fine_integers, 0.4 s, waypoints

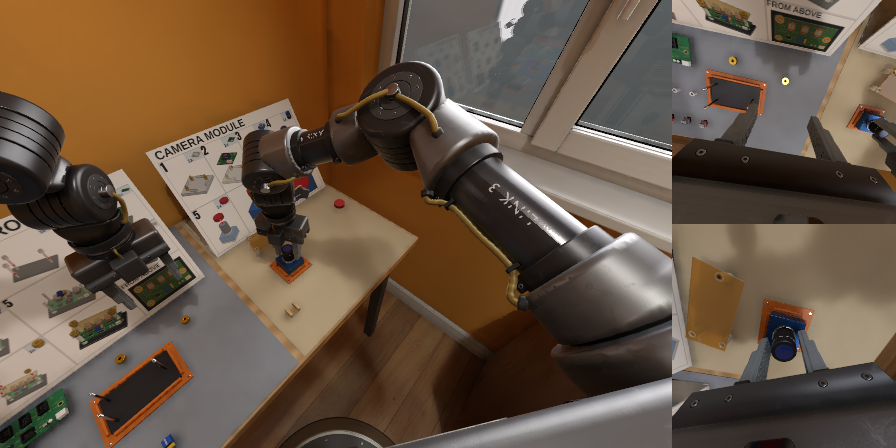R 552 29 59, 0 0 -100, -45 -89 0, 39. L 429 260 172, 0 0 -100, 60 -80 0, 70. Base. Camera 129 -14 591, 68 -13 -73, -18 -98 0
55245,2866,5866,30536,-7329,-30,3897,42879,26043,17194,-29808,-9851,65,6951,0,0,0

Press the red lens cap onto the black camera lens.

55267,2937,5867,30305,8186,-24,3897,42872,26033,17219,-29807,-9850,61,6951,7,-2,1
